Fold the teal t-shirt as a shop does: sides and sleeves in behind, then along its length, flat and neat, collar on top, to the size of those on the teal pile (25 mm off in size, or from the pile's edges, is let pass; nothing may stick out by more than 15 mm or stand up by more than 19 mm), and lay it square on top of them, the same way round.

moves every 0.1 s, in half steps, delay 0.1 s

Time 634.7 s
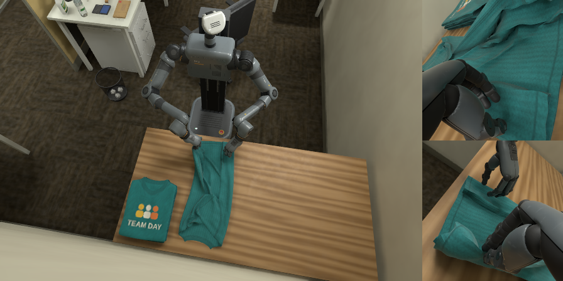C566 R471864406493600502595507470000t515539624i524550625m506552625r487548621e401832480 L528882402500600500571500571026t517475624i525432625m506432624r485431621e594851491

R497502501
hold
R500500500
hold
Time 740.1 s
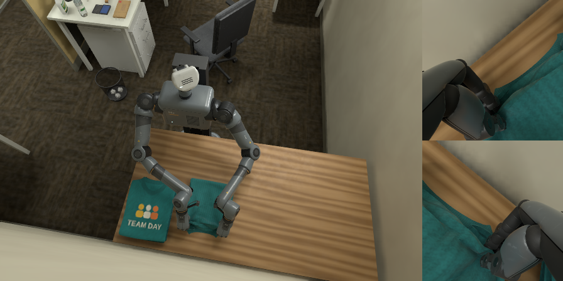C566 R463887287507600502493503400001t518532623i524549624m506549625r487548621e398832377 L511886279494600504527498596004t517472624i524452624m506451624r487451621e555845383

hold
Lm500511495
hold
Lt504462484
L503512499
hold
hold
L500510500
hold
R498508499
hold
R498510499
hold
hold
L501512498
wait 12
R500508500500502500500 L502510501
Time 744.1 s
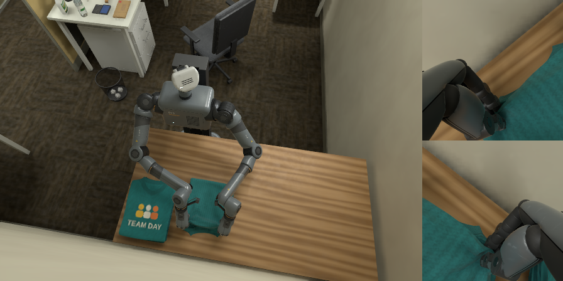C566 R463880288507600497492497400000t518532623i524549624m506549625r487548621e395832377 L512879280492600500527503596004t517472624i524452624m506451625r487452621e558844385

hold
hold
R500500500
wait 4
R501500504 L501502503
R502500507 L501502504
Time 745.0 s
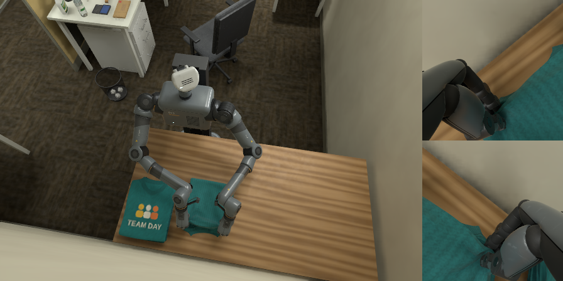C566 R463879288507600496492497400000t518532623i524549624m506549625r487548621e395832377 L512879280492600500527502596004t517472624i524452624m506451625r487452621e558844385

R502502513503498499500 L500504506
R502504518 L499506508503502499500
R502504518504500499500 L499510510504502499500
R503506516 L499510508504500499500
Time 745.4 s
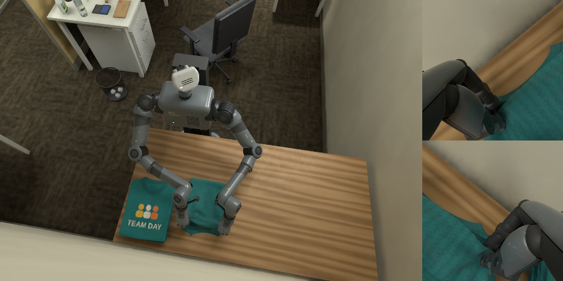C566 R463880291507600497493498400000t518532623i524549624m506549625r487548621e393833378 L512880281493600500527502596004t517472624i524452624m506451625r487452621e558844386

R504510514504500499500 L498512506505500498500
R502512511506498500500 L499512504505500498500
R501514509506498500500 L499510502504500499500
R502516507506500500500 L499510502504500499500
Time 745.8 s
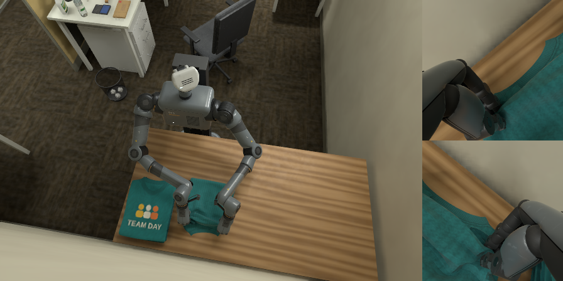C566 R464882294507600501494502400000t518532623i524549624m506549625r487548621e393834379 L512882282494600504528498596004t517472624i524452624m506451625r487452621e558845385

R502516507 L499508502504500499500
R501510503504500499500 L500506500503500499500
R500506500
R500502500
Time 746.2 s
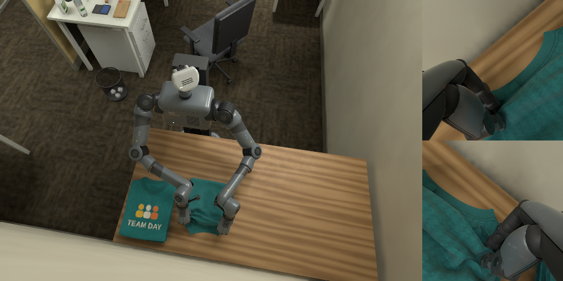C566 R464884295508600505493505400000t518532623i524549624m506549625r487548621e394835379 L512884282494600506527495596004t517472624i524452624m506451625r487452621e557844385

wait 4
Rt503532487 L500502500t504463485
Rt502524491i499488494m500496496r499506501 Lt503471490i499511495m500503497r500494501
Rt500502498i501511501m500512500r498518502 Lt500493498i501489501m500488500r498479502
Rt499481500i502527501m500528500r497532500 Lt500515500i503470501m500472501r497469501
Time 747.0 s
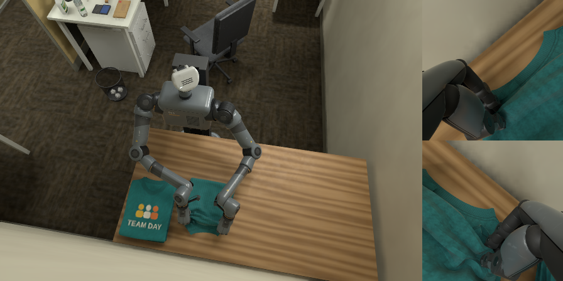C566 R464885295508600505494506400001t518533623i524550625m506551625r487551622e394835379 L512884282494600506527495596005t517470624i524450625m506449625r487448621e557844385

Rt499474501i503533500m500532500r498527500 Lt499523500i503469499m500470500r498477500
Rt499473501i502525499m500524499r499514499 Lt500523500m500479499r499489499
Rt499482499i501511499m500510499r499507499 Lt500510500i501490499m500490499r499492499
Rt500489498 Lt500502500
